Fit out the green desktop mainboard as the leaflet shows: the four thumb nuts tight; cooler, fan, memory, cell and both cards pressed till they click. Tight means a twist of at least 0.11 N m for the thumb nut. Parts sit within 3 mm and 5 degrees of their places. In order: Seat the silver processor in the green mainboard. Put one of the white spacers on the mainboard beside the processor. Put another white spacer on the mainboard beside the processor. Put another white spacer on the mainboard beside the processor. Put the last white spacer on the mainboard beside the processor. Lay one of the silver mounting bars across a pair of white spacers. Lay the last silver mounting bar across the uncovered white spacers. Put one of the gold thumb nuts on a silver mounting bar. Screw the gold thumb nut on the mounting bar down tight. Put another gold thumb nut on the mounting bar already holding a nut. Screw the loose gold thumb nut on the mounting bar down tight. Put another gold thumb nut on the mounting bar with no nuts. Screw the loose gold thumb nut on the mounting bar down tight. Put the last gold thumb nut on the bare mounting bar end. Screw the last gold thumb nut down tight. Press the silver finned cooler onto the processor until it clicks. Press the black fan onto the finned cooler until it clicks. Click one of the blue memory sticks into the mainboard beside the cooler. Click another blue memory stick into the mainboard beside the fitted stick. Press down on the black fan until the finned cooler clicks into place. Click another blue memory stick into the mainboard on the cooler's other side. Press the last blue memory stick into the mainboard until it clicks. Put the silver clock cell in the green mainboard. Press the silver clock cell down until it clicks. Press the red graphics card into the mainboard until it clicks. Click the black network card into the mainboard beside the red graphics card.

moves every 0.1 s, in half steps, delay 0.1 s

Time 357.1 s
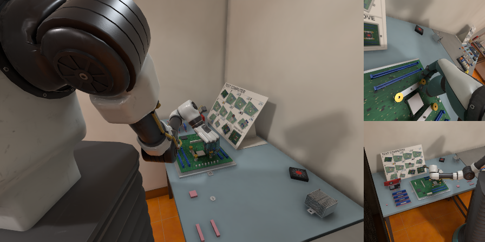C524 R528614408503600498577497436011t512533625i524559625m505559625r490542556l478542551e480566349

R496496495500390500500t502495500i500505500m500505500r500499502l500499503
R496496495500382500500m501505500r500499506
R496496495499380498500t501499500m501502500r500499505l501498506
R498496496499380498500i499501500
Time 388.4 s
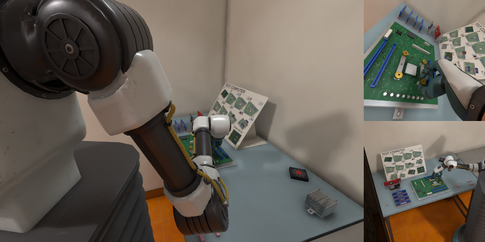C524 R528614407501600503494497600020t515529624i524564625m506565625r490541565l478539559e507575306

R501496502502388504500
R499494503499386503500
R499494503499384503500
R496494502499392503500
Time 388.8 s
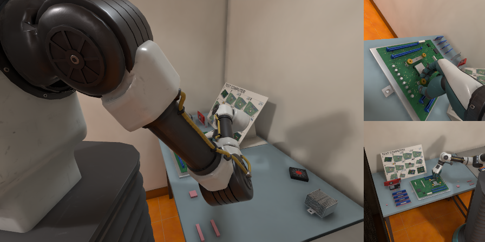C524 R529614407498600502428497569020t515529624i524564625m506564625r490540566l479539560e519567318

R496492500502430504500
R496492500501470502500
R498494496
hold
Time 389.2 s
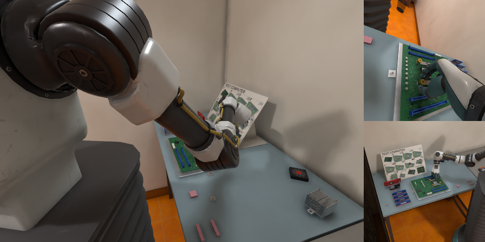C524 R528614408496600502404496526020t515529624i524564625m506565625r490540566l479539560e517562334

hold
hold
Rt500504500i500496500m500496500
R497498499500502500500
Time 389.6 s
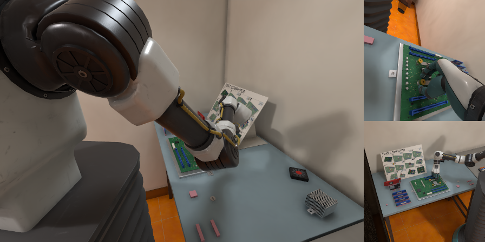C524 R528614407496600501403496526020t515529624i524564625m506565625r490540566l479539560e517561334

R497498499500504500500t500504500i500495500m500495500
R497496499500514500500t500499500i500495500m500495500
R497496499500548500500i500495500m500495500
R498498496499588498500t500501500i499499500m499500500
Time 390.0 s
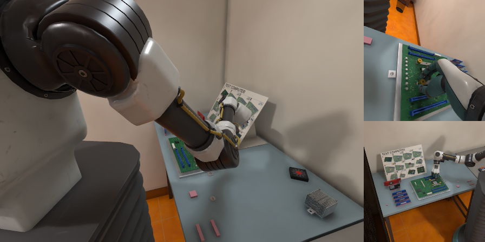C524 R528614407496600501404496529013t515531624i524559626m507559625r490540566l479539560e517562333

R497498495500610500500t501508498i499498499m500499499r500500499l500500499
R497496495500614500500t501513497i498495498m500496498r500500497l500500497
R496496497501612502500t501515495i499493497m500492496
R496496500500610500500t502513496r500500497l501500497
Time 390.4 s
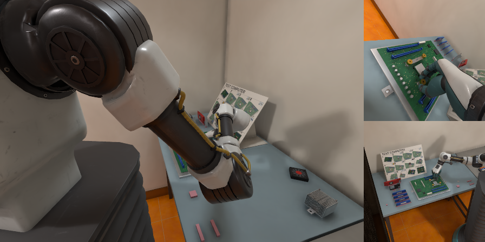C524 R528614407498600502441497581010t515534624i524558625m506559626r490540565l479539558e518568314

R496496500502608499500i498493497m499491496r500500497
R496496500501608497500r500500497l500500498
R496496500501610497500r500500497l500500498
R496496502499612498500r500500497l500500498
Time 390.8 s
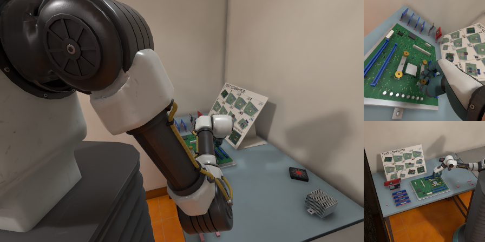C524 R528614407499600504510497599009t515535624i523558625m506559625r490540561l479539555e504576306

R498496501499612498500
R498494501497616499500m500493497r500501498l500501498
R497496499497618499500
R498496501496618497500
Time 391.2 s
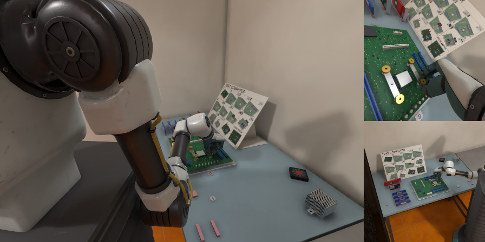C524 R528614407501600503575497566009t515535624i523558625m506558625r491540558l479540553e484580315

R498496501496618497500r499501498l500501499
R496494502496620497500
R497494499499618498500
R497494499499618498500i499493498r500502499
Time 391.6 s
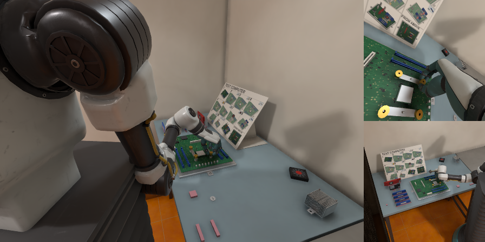C524 R528614408502600500600498492009t515535624i523558625m506559625r490542556l478541551e477575333

R497494499500598500500t501507498i500496499m500495498r500501500
R496494497498554501500t501501500i500499500m500499500r500499500
R496494497500496500500t501498500i499502500m500501500r500499500
R496496495500438500500t502496500i500505500m500503499
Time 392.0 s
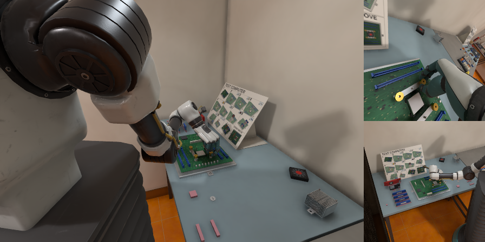C524 R528614408502600498576497435010t513534624i524558625m506560626r490542556l478541551e480565349

R496496495500400500500i499504500
R497496495500384500500t501498500
R499496498502380499500
R500498500502380499500
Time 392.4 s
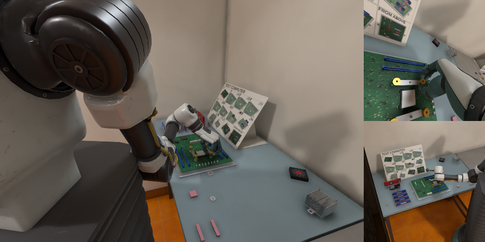C524 R528614407502600499599497484018t514530624i523563625m506563625r490542556l478541551e477574335

R500496500502378499500
R499494498504380498500
R499494498504382500500i501501499m500502500r500499502l501498502
R499494498504384500500i501501500r500499506l500498505
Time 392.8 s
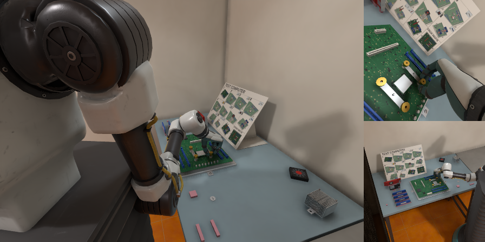C524 R528614407502600501581498559018t515530624i523563625m506563625r490542556l478541551e482580317

R500494500503400501500t500499500r500499505l500499505
R498494501502436499500l500500503
R496494502r500500502l501500502
Rr500500502
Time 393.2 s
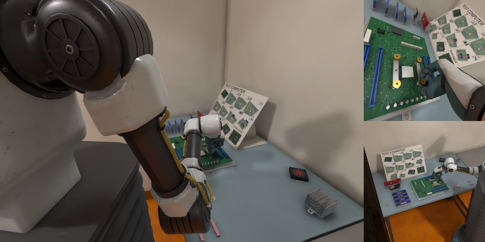C524 R528614407501600502530497595020t515530624i524564625m506565625r490540562l478539556e497578307

Rr500500502l500500502
Rt500500501i500501500r500500502l500500502
Rr500500502
R502498499r500500502
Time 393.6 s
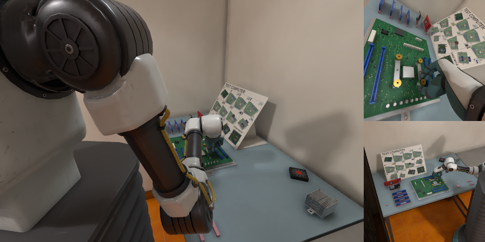C524 R528614407501600503528497596020t515529624i524564625m506565625r490540564l478539558e498578307

R502498499
hold
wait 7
R496496502
hold
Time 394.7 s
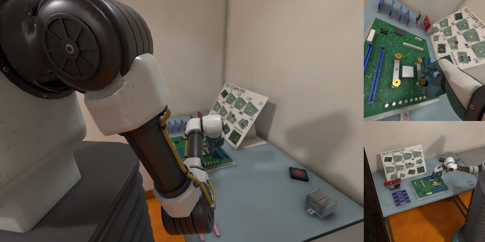C524 R528614407501600503528497596021t514529625i524565625m506565625r490540566l478539559e498578307

hold
hold
R496498497504500498500
Rt501506500i500495500m500496500
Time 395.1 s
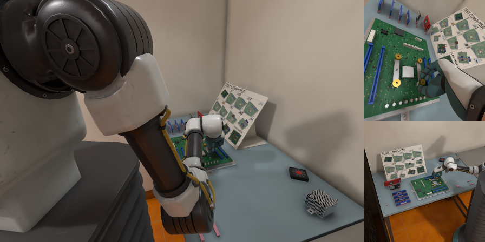C524 R528614407501600503528497596021t514529625i524565625m506565625r490540566l478539559e498578307

R496500497504500500500
Rt500506500i500495500m500496501
Rt500501499i500494500m500495500
Ri500494500m500501500
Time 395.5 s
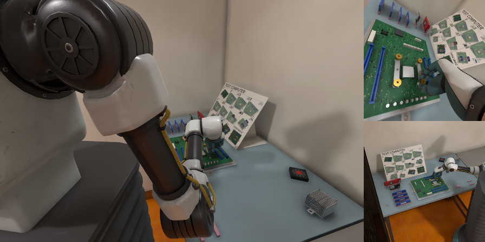C524 R528614407501600506528494596012t515534625i524560626m506562626r490540566l478539559e498578305

Rt500504499i500499499m500498499
Rt501514497i499496498m500494498r500500499l500500499
Rt502521493i498493497m500490496r500500497l501500497
Rt502520493i498492497
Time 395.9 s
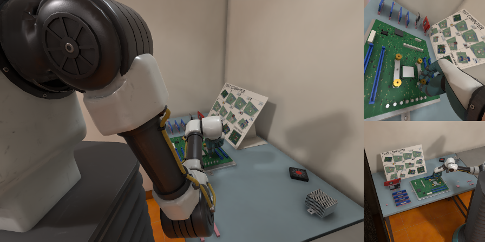C524 R528614407501600506528494596009t515535625i524558625m506560626r490540565l478539559e498578305

Ri498491497m499490496r500500497l501501497
R498496501r500500497
Rl500500498
Rr500500497l500500498
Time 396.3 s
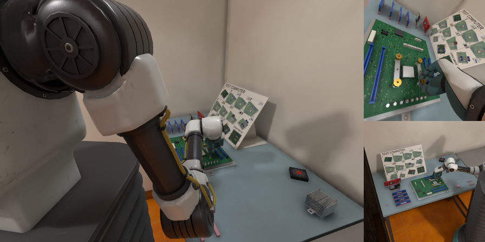C524 R528614407501600506528494596008t515536624i524558625m506560626r490540561l479540555e498578305

hold
R498496501500510500500r500501497l500501498
R498496501499532498500
R498496501499550498500
R496496502499558498500t502520492i497491496r499501499l500501499
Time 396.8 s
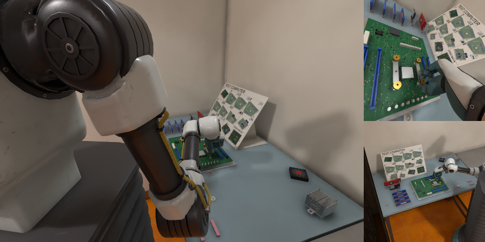C524 R528614407502600505540495592008t515536624i524557625m506559625r490541558l479541552e495579306

R498496501500558500500t503519493
R498496501500558500500t504520493r500501499l500501499
R500496500500558500500t507522491i498491496m500488494r500501499
R500496500499558498500t508525490i498490496m500487494
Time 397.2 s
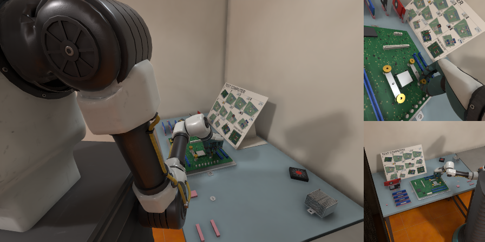C524 R527614407503600504572495570007t511536624i523557625m506560626r490542557l478542551e485580312

R500496500499558498500t508526489i498489496m500486493
R500496500499558498500t509526489
R500496500499550498500
R499496498500536500500
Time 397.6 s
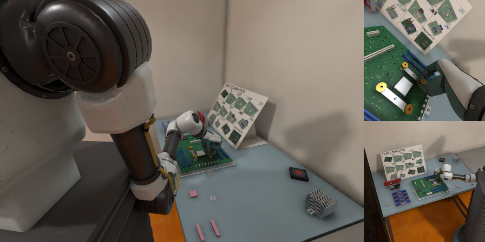C524 R528614408505600503593495537007t511536624i524555625m507560626r490542556l478542551e478579320

R499496498500524500500
R499496498498520501500t512526489i497491496m498485493
R499496498500498500500
Rt513526489
